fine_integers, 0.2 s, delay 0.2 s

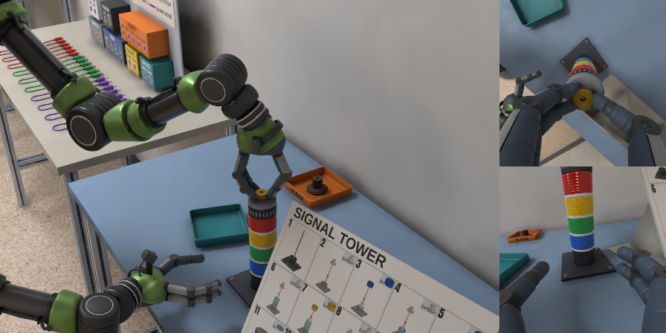R 548 -132 76, 93 35 -8, 35 -94 1, 85, tips 0 -52 145, 12 50 147, -12 50 147. L 665 -88 241, -2 0 -100, 96 -26 -2, 16, tips 0 20 145, 12 -14 146, -12 -13 146. Base. Camera 653 -1173 923, -1 87 -50, 100 -1 -3
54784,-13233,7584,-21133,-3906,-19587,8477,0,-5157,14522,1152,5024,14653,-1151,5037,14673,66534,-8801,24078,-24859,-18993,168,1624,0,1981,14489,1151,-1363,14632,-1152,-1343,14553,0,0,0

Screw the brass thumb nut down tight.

54747,-13188,7613,-21138,-3914,-19588,8478,0,-5159,14501,1152,5034,14644,-1152,5115,14628,66402,-8494,24161,-22674,-21483,307,2943,0,2662,14435,1152,-2322,14624,-1151,-2313,14580,-8,9,5
